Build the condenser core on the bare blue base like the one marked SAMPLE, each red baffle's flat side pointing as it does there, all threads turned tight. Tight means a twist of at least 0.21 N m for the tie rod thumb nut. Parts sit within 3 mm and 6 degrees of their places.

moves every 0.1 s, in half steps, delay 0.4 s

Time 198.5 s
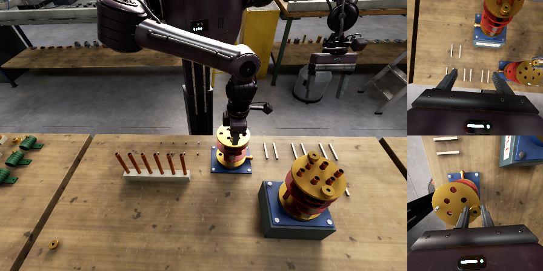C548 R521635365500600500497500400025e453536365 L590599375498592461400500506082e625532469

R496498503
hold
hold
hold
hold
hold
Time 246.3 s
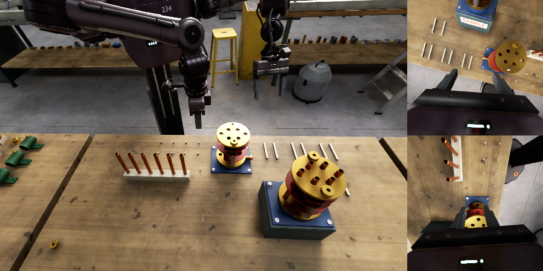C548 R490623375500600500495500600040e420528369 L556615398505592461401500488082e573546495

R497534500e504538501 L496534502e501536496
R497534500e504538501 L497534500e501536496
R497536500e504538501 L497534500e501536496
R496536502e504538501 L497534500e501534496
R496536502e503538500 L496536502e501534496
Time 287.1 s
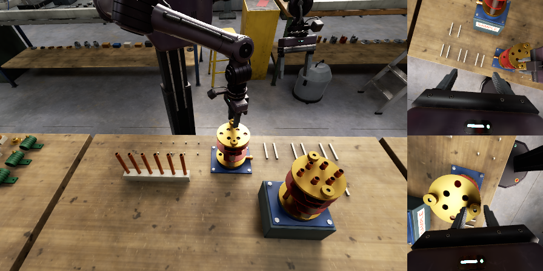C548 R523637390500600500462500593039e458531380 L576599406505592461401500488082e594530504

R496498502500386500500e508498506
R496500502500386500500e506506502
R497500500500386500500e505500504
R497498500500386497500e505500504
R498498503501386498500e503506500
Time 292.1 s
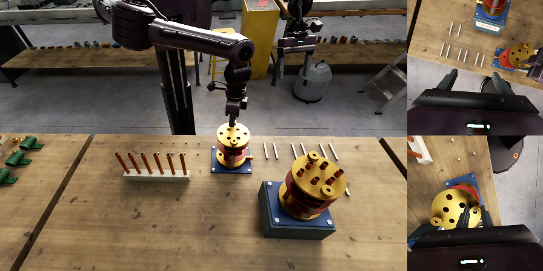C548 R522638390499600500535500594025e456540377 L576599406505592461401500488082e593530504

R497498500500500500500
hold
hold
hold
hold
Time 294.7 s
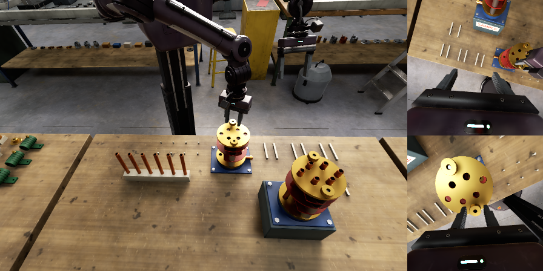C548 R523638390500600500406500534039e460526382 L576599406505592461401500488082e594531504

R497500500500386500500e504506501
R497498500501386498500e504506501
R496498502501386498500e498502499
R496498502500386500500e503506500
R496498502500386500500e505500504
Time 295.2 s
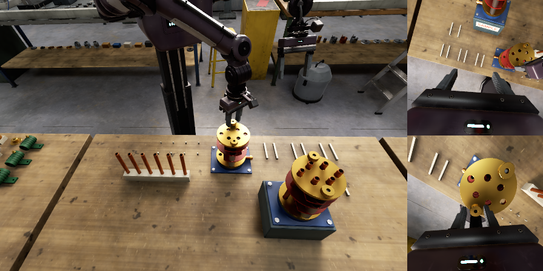C548 R523638390500600500425500433039e462523385 L576599406505592461401500488082e594531504

R497498500500386500500e505500504
R497500500500386500500e503506500
R498500503500386500500e504506501
R497498500501386498500e503500502
R497498500501386498500e505500504
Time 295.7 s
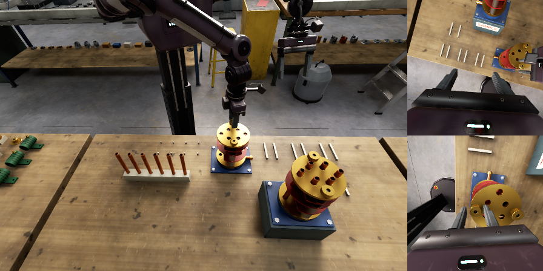C548 R523638390500600500524500403039e462523385 L576599406505592461401500488082e594531504

R496498502500386500500
R496498502500408500461
R497498500500454500500
R496498502500488500500
R497498500
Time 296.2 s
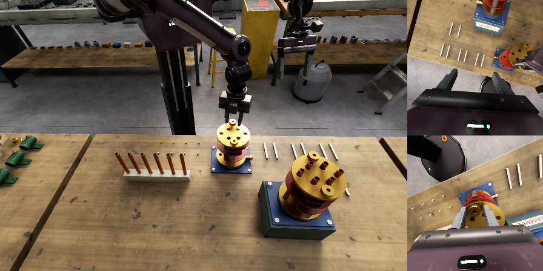C548 R523638390500600501597500476039e462522385 L576599406505592461401500488082e594531504

hold
hold
hold
hold
hold
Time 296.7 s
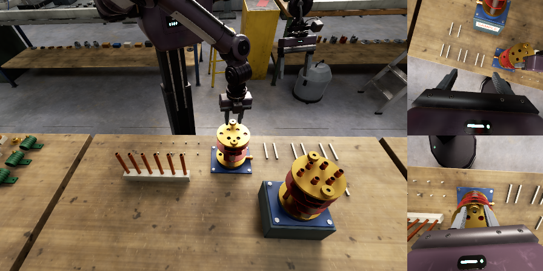C548 R523638390500600500600500507039e464519387 L576599406505592461401500488082e594531504

hold
R499498502498520499500
R499498502498564499500
R499498502501600498500
R499498502501612498500
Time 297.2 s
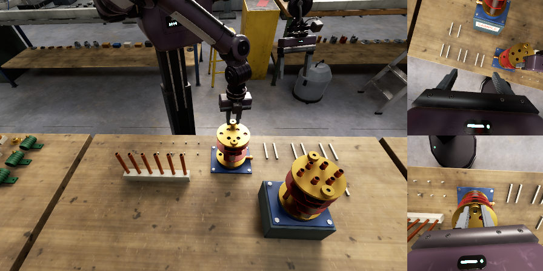C548 R523638390499600500600501507026e464519387 L576599406505592461401500488082e594531504

R499498502500612500500
R499500502500612500500
R499500502500612500500
R499500502500612500500
R498500503500612500500
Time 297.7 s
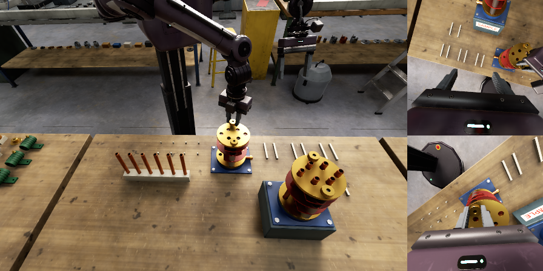C548 R523638390500600500578501438026e461525383 L576599406505592461401500488082e594531504

R498500503500612500500
R498500503500612500500
R498500503500612500500e496524495
R498500503500612500500e502508501 Le501492496
R498500503500610500500e503502502
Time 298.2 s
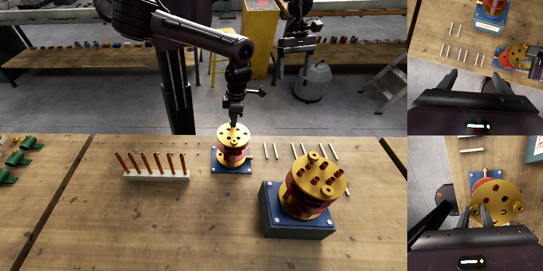C548 R523638390500600500484500401025e457535379 L576599406505592461401500488082e594531504

R498500503500610500500e503504502
R499500504500610500500e504500501
R499500504500612500500e506506502 Le500496493
R499500504500612500500e505504504
R499500504500590500500
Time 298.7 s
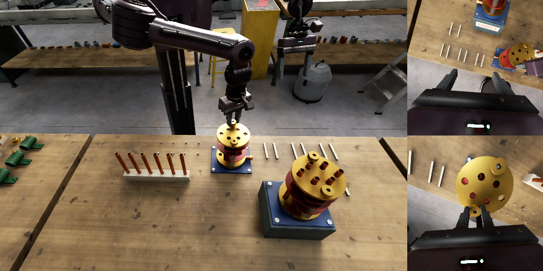C548 R523638389500600500406500466025e456540377 L576599407505592461401500488082e594531504

R499500504500546500500
hold
hold
R499498504500522500500e511492509
R499500504500544500500 Le500498493
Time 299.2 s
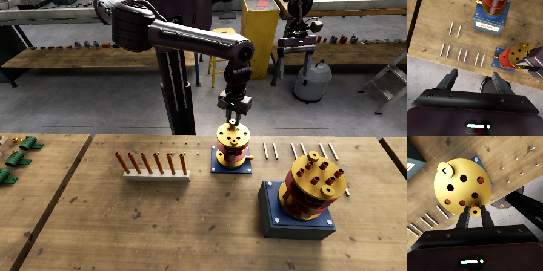C548 R523638389500600500416500555025e455541377 L576599406505592461401500488082e594532504

R499500504500552500500
R499500504500554500500e504502501
R499500504500554500500e506496502
R500500503500554500500
R500500503500554500500e505508504
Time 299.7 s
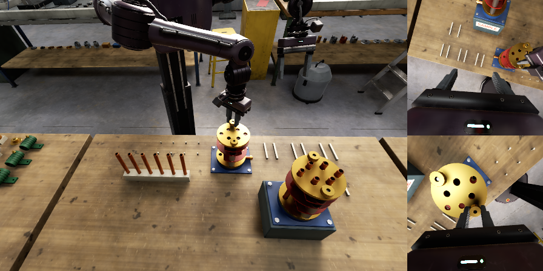C548 R523638389500600500432500573025e455540377 L576599406505592461401500488082e594533504

R500500503500554500500e506498505
R500500503500554500500
R500500503501554498500e502508501
R500500503501554498500e503496502 Le501490496
R500500503501554498500
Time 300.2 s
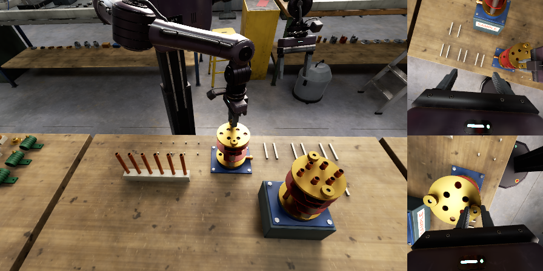C548 R523638389500600500477500597025e456541377 L576599407505592461401500488082e594532504

R500500503500554500500e501506498
R500500503500556500500
R500500503500556500500
R498500503501554498500
R496500505500540497500
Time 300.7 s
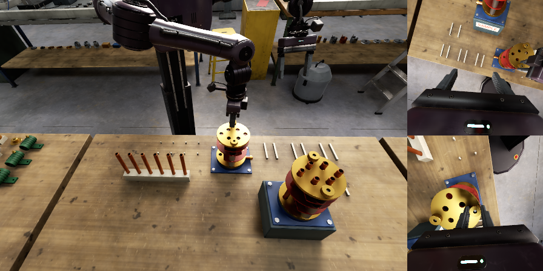C548 R523638390499600500527500596025e456540377 L576599406505592461401500488082e594531504

R495500506500526500500
R495498506500520500500
R496500505500520500500
R496500505500518500500
R496500505502516501500
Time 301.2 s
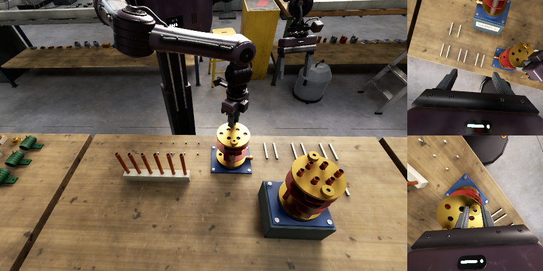C548 R523638389500600500565500576028e455544377 L576599406505592461401500488082e594531504

R496500505503510500500
Re502496501
hold
hold
R498498503500500500513
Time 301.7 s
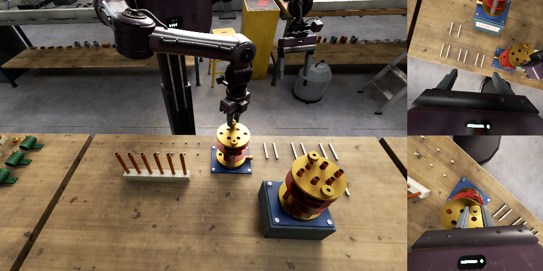C548 R523638389499600500577501563027e455546377 L576599406505592461401500488082e594532504

hold
hold
hold
hold
hold
R496500502
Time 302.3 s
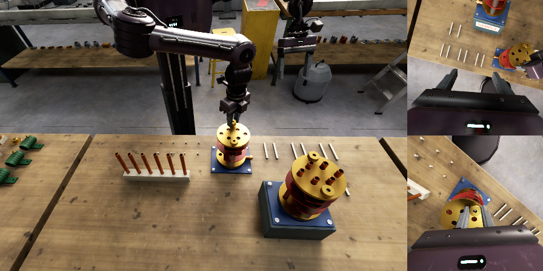C548 R523638389499600500578500563027e455545377 L576599406505592461401500488082e594531504

hold
hold
hold
hold
R497488500
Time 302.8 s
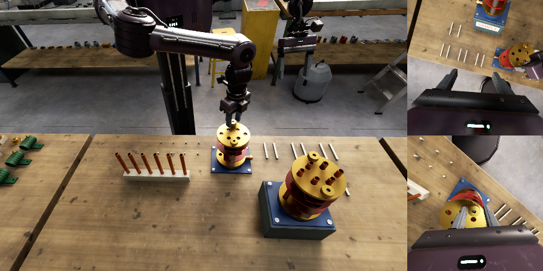C548 R523638390500600500578500563040e455545377 L576599406505592461401500488082e594531504

R496476499e502478501
R490462497e494456498
R479454491500502500490e484450495
R460464477500508500500e467468487
R441480462500514500500e446486478
R425490450501516498500e427494474
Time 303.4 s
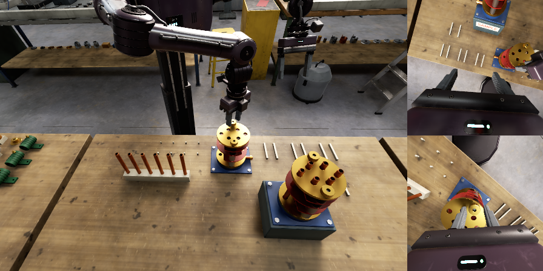C548 R523636390500600500578500563040e455543377 L576599406505592461401500488082e594531504

R417494444500518500500e420496476
R414496441500518500500e421498482
R414502444500518500500e420502486
R414508444500520500500e425500493
R414512444500520500500e431506498
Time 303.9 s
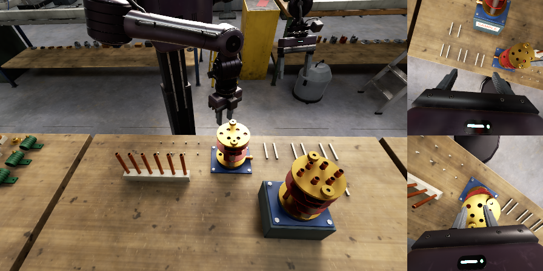C548 R511628382500600500583500556030e441535372 L576599406505592461401500488082e594532504

R419514445500518500500e434512500
R423518449500516500500e445510503
R436522458500514500500
R455520470499510502500
R475518486499506502500
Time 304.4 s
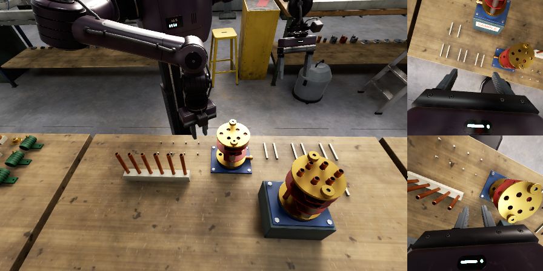C548 R488629365500600500592499539030e418535369 L576599406505592461401500488082e594532504

R492514497
R499510502
R500506503
hold
hold
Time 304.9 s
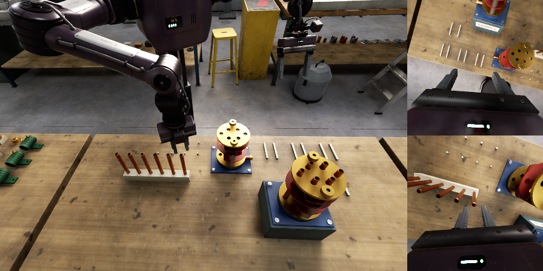C548 R474635355500600500596500529030e407537369 L576599406505592461401500488082e594532504

hold
R496508502
R494520501
R494528501
R496528502
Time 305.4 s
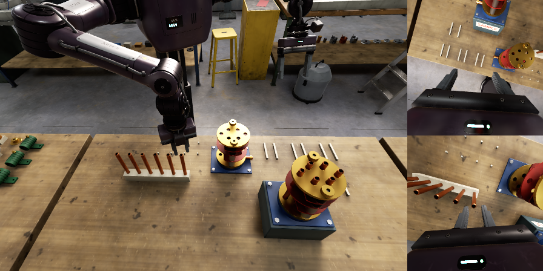C548 R474637355500600500596500529030e407538369 L576599406505592461401500488082e594532504

R498526503
R499520502
R497510500
hold
hold
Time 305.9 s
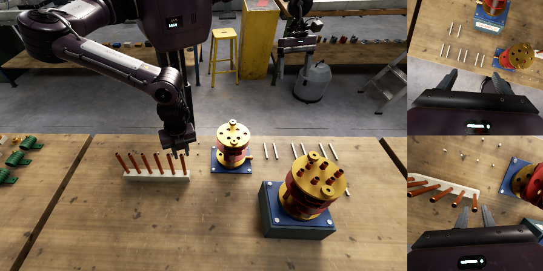C548 R473643355500600500596500529030e408541369 L576599406505592461401500488082e594532504

R498498503500500500470
hold
hold
hold
hold
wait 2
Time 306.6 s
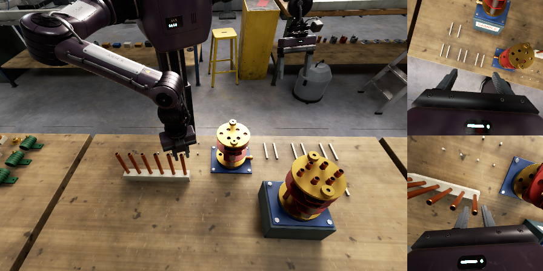C548 R473645355500600500596500529030e408543369 L576599406505592461401500488082e594532504

hold
R499488502
R499472502
R497450500e496472502
R499432502500496500500
R510420507500482500500
